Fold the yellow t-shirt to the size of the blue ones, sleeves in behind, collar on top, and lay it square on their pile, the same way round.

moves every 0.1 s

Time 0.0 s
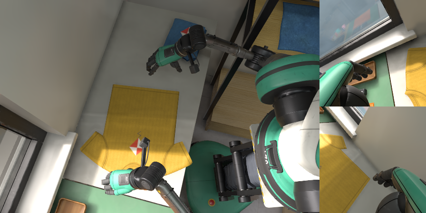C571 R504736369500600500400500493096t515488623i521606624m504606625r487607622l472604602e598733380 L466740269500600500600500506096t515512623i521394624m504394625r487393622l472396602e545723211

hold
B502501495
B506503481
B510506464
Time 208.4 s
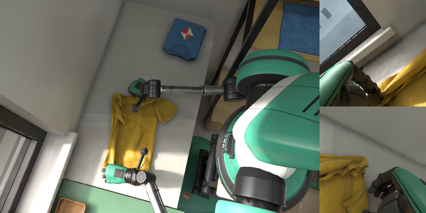C571 R474784360507600497424507564033t515523624i521571625m504570625r488571621l472573609e574747354 L443796281463593507591538484000t515462625i522448626m506449626r487453622l473451610e518733200

R509505498504515503500e506500498
R508506499503514503500e504501498
R506506499503514503500e501500501
R505507499503514503500e499501497
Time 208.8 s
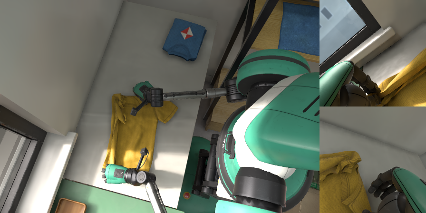C571 R477786359502600501440500580033t515523624i521571625m504570625r488571621l472573609e576747354 L443796281463593507591538484000t515462625i522448626m506449626r487453622l473451610e518733200

R503507499503513503500e499501492
R503508499502512502500e497501496
R502507499503511502500e495499502
R501511500505510503500e495500500
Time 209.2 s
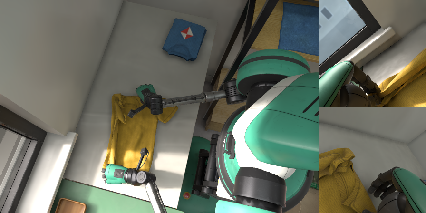C571 R478789359498600505456495590033t515523624i521571625m504570625r488571621l472573609e575747352 L443796281463593507591538484000t515462625i522448626m506449626r487453622l473451610e518732200

R500515499507508503500e497500496
R500519499507506503500e495500499
R500518500507505503500e494499504
R500511500e496499504
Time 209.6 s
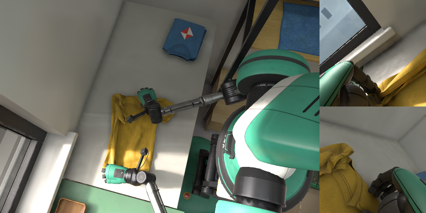C571 R478797359494599516466483592033t515523624i521571625m504570625r488571621l472573609e573747352 L443796281463593507591538484000t515462625i522448626m506449626r487453622l473451610e518733200

R500503500
R501501500
R501501500500500500500
hold
hold
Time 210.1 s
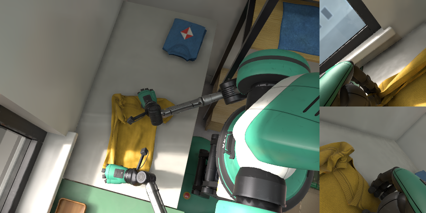C571 R478797359494598517467482593032t515523624i521571625m504570625r488571621l472573609e572747352 L443796281463593507591538484000t515462625i522448626m506449626r487453622l473451610e518732200

R499501501497500498500
R499501503494500497500
R499501503492500498500t500500501i500499501
R499500503493500498500
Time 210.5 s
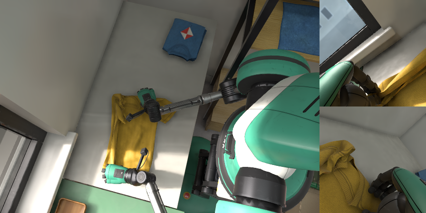C571 R478798360497600509466490594032t515523624i521570625m504570625r488571621l472573609e572747353 L443796281463593507591538484000t515462625i522448626m506449626r487453622l473451610e518732200

R499500502496500498500
hold
Ri500501499
hold
Rt500500499
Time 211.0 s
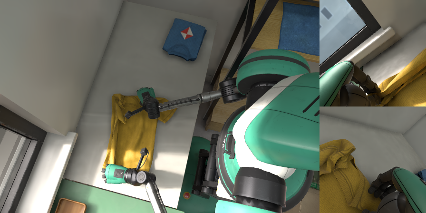C571 R478798360498600506466494594032t515523625i521570625m504570625r488571621l472573609e572747353 L443796281463593507591538484000t515462625i522448626m506449626r487453622l473451610e518732200

Rm499501500
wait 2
Rt500503500i500497500m500497500r500497500l500496500
Rt500504500i500496500m501495500r500496500l500495500
Ri500496500r500496500l500495500
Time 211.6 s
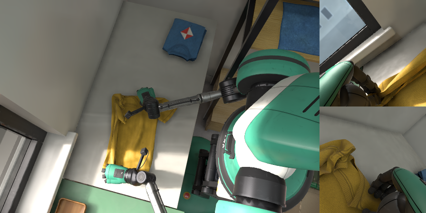C571 R478798360498600506466494594027t515526624i521568625m504568625r488568621l472570609e572747353 L443796281463593507591538484000t515462625i522448626m506449626r487453622l473451610e518732200

Rt500504500i500496500m500495500r500496500l500495500
Ri500496500m500495500r500496500l500495500
Rt500503500i500496500m500495500r500496500l500495500
Rt500504500i500496500m500495500r500496500l500495500
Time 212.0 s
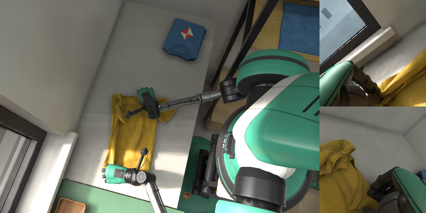C571 R478798360498600506466494594019t516529624i521563625m504562625r488563621l472563609e572747353 L443796281463593507591538484000t515462625i522448626m506449626r487453622l473451610e518732200

Ri500496500m500495500r500496500l500495500
Rt499504500i500496500m500495500r500496500l500495500
Rt499504500i500495500m500495500r500496500l501495500
Rt500504500i500495500m500494500r500496500l501495500
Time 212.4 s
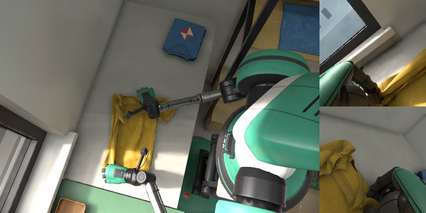C571 R478798360498600506466494594009t515533624i521559625m504556626r488558621l472557609e572747353 L443796281463593507591538484000t515462625i522448626m506449626r487453622l473451610e518732200

Rt500505500i500495500m500494500r500496500l500495500
Rt500505500i500494500m500493499r500496500l500495500
Rt500506500i500494500m500493499r500496500l500495500
Rt500507500i500493499r500496500
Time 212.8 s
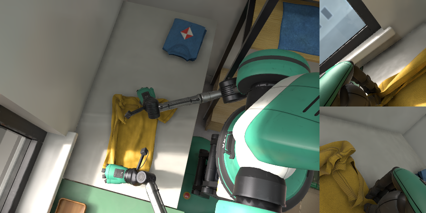C571 R478798360498600506466494594002t515535625i521553626m504551627r488553621l472551609e572747353 L443796281463593507591538484000t515462625i522448626m506449626r487453622l473451610e518732200

Rt500507498i500494498m500497498r500495500
Rt502525490i499486494m501491495r500495500
Rt505542478i497478489m502486492
Rt507550469i496474485m502484491
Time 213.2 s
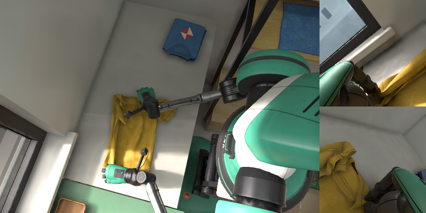C571 R478798360498600506466494594000t516536626i522550625m503549626r488547621l472549609e572747353 L443796281463593507591538484000t515462625i522448626m506449626r487453622l473451610e518732200

Ri496474486
hold
R500501500t506548470
Ri496472485
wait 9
R500493501497502500500
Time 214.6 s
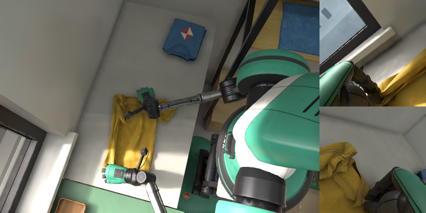C571 R478798360498600506466494594000t516538625i522551626m504549626r488547621l472549609e572747353 L443796281463593507591538484000t515462625i522448626m506449626r487453622l473451610e518732200

R500486503495505499500
R500484505494507498500
R501485506494508498500
R502487507494509499500e493498506
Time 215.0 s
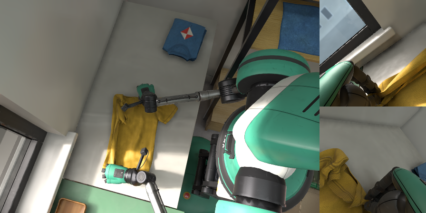C571 R478792362500600497475503597000t516538625i522551626m504549626r488547621l472549609e570747352 L443796281463593507591538484000t515462625i522448626m506449626r487453622l473451610e518732200

R503490508495510499500e493496511
R504492510495511499500e495497507
R505493510495511499500
R506495510496511499500
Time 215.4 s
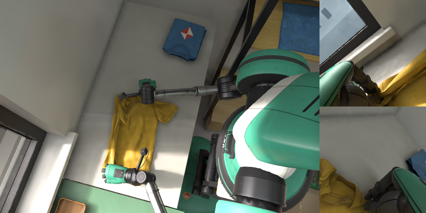C571 R480788365500599489491511599000t516538625i522551626m504549626r488547621l472549609e568746355 L443796281463593507591538484000t515462625i522448626m506449626r487453622l473451610e518732200

R507496510496510499500
R507498509496509500500
R506499508497507500500
R503499505
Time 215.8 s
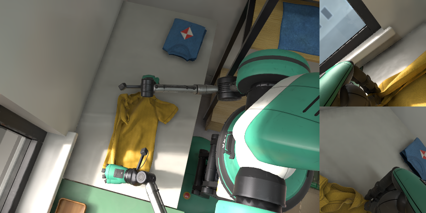C571 R483787369499599483504517599000t516538625i522551626m504549626r488547621l472549609e568746354 L443796281463593507591538484000t515462625i522448626m506449626r487453622l473451610e518732200

R501500502500501499500
hold
R500500500500500500500
hold
hold
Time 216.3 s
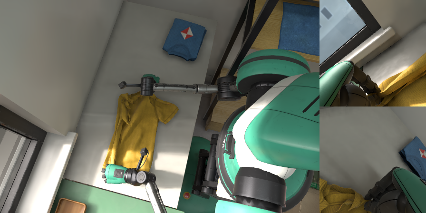C571 R483787370499599483505517598000t516538625i522552626m504549626r488547621l472549609e568746354 L443796281463593507591538484000t515462625i522448626m506449626r487453622l473451610e518732200

R502500502499502500500
R504500505497505501500
R506500506496507501500e503500503
R507500505496507501500e503500505
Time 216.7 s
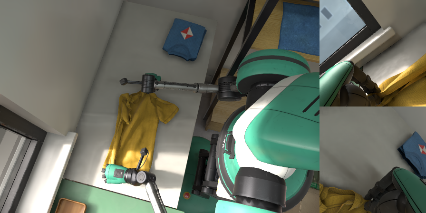C571 R484787371497598480511521597000t516538625i522551626m504549626r488547621l472549609e569746355 L443796281463593507591538484000t515462625i522448626m506449626r487453622l473451610e518732200

R507501505496508501500e504500504
R508502505495508501500e505500504
R510502504495509500500e506500502
R512503503495509500500
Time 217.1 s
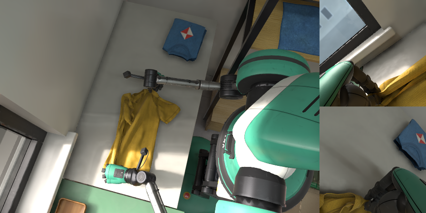C571 R488788373493596474523527593000t516538625i522551626m504549626r488547621l472549609e571746356 L443796281463593507591538484000t515462625i522448626m506449626r487453622l473451610e518733200

R512504501495509501500
R512505500496509502500
R513507499496509502500e513501499
R514508498496509502500e514500505
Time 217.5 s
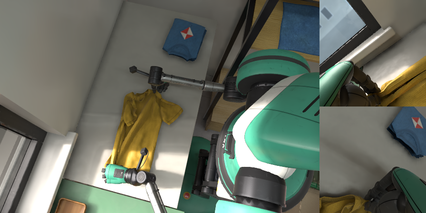C571 R493791372486594468535535587000t515538625i522551626m504549626r488547621l472549609e576747354 L443796281463593507591538484000t515462625i522448626m506449626r487453622l473451610e518732200

R514508498496508501500e514500501
R513508497496508501500e513502495
R511508496497507501500e512501496
R510507495497505501500e511500499
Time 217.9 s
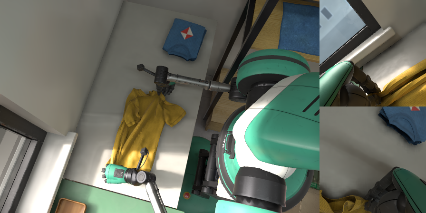C571 R498794371480592465544540580000t515538625i522551626m504549626r488547621l472549609e581747354 L443796281463593507591538484000t515462625i522448626m506449626r487453622l473451610e518733200

R506503497498503501500e507499501
R502501500
hold
hold
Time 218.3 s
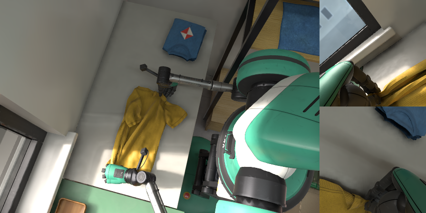C571 R500795370479591464546542578000t515538625i522551626m504549626r488547621l472549609e583747354 L443796281463593507591538484000t515462625i522448626m506449626r487453622l473451610e518732200

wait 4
Rt507547471
R500499501t505539479i497479490m501491494r499504501l499504500
Rt501514493i499498497m500506498r499512501l498513501
R501499501t500491499i499514500m499518499r499524502l499520501
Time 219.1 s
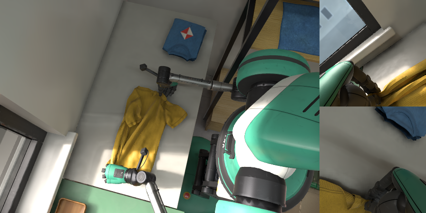C571 R500795370479591464546542579000t516539624i522553626m505551626r487552622l471554610e583747354 L443796281463593507591538484000t515462625i522448626m506449626r487453622l473451610e518732200

R501498501t499485500i499514499r500516500l501517500
R501498501t500481501i499517499m500515500r501510499
R501499501t500490501i500508500m500506501l501504499
R501499501t500498500i500502500
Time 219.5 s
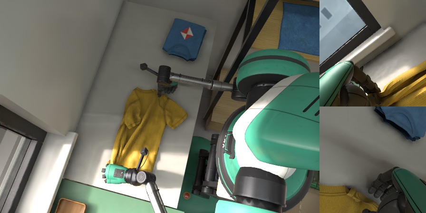C571 R500795371479591464546542579032t515523624i521571625m504570625r487569622l472571610e583747354 L443796281463593507591538484000t515462625i522448626m506449626r487453622l473451610e518732200

R500499501
R500499501m500499500
hold
hold
hold
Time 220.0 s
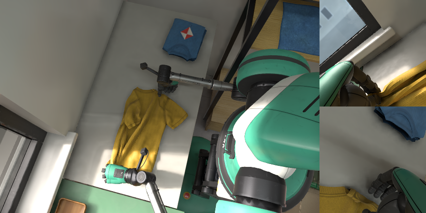C571 R500794371479591464546542579030t515524624i521569625m504569626r487570622l472571609e583747354 L443796281463593507591538484000t515462625i522448626m506449626r487453622l473451610e518732200

R502489503503497499500
R503479505505493497500
R502479504506491497500
R501483503506489498500
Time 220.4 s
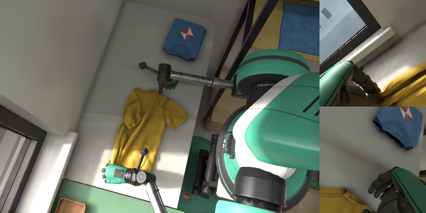C571 R502788373484594468540535585030t515524624i521569625m504569626r487570622l472571609e583746358 L443796281463593507591538484000t515462625i522448626m506449626r487453622l473451610e518732200

R500486501505486499500
R499488500504485500500
R499489498504484500500
R499490497504483500500
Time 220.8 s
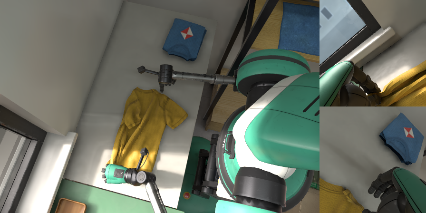C571 R502782373492596473520529594030t515524624i521569625m504569626r487570622l472571609e585744363 L443796281463593507591538484000t515462625i522448626m506449626r487453622l473451610e518732200

R499491496504483500500
R500491495504483500500
R500492493504482500500e506493515
R500494491504483500500
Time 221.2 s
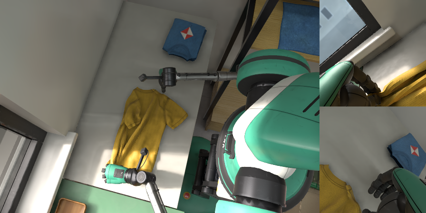C571 R502779371499597478495522597030t515524624i521569625m504569626r487570622l472571609e588742368 L443796281463593507591538484000t515462625i522448626m506449626r487453622l473451610e518732200

R500495489504484500500
R500496488504484500500
R500497486503485500500
R500498485503487500500
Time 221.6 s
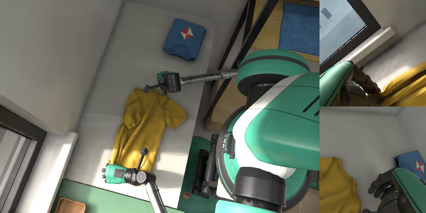C571 R502777366504599484471517594030t515524624i521569625m504569626r487570622l472571609e590740372 L443796281463593507591538484000t515462625i522448626m506449626r487453622l473451610e518732200

R500499486503488500500
R500499487502490500500
R501500492501495500500
hold
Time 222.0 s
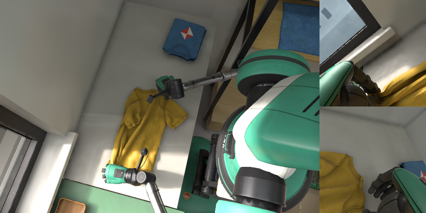C571 R502777361506599488459513590030t515524624i521569625m504569626r487570622l472571609e590739373 L443796281463593507591538484000t515462625i522448626m506449626r487453622l473451610e518732200

hold
hold
Re501502496
Re504508484
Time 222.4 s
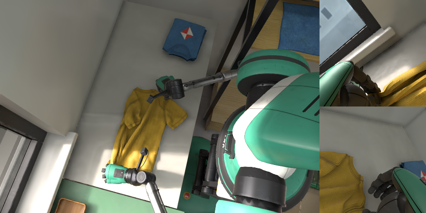C571 R502777361506599488459513590030t515524624i521569625m504569626r487570622l472571609e590739372 L443796281463593507591538484000t515462625i522448626m506449626r487453622l473451610e518732200

R500500499500499500500e506512473
R500500499e506513468
Re505511467
Re503508473
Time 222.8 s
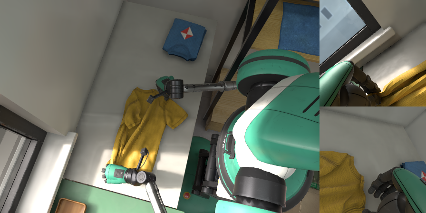C571 R502777361506599488458514590030t515524624i521569625m504569626r487570622l472571609e593745360 L443796281463593507591538484000t515462625i522448626m506449626r487453622l473451610e518733200

hold
R500501500
hold
hold
hold
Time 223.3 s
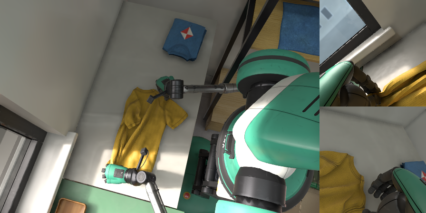C571 R502777361506599488458513590030t515524624i521569625m504569626r487570622l472571609e593745356 L443796281463593507591538484000t515462625i522448626m506449626r487453622l473451610e518732200

hold
R495500499500497500500
R489500497500494500500
R485500496500492500500
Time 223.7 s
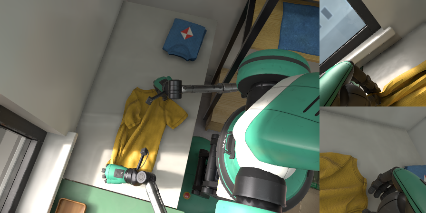C571 R499777360506599488453513587030t515524624i521569625m504569626r487570622l472571609e591746357 L443796281463593507591538484000t515462625i522448626m506449626r487453622l473451610e518732200

R484500495500490500500
R483501495500489500500
R483502495499489500500
R483502494499488500500
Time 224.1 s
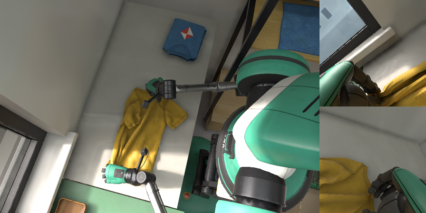C571 R492778358509599489439514578030t515524624i521569625m504569626r487570622l472571609e586746359 L443796281463593507591538484000t515462625i522448626m506449626r487453622l473451610e518733200

R483503494500487500500
R483504494500487501500
R483504494500487501500
R484504493500487500500
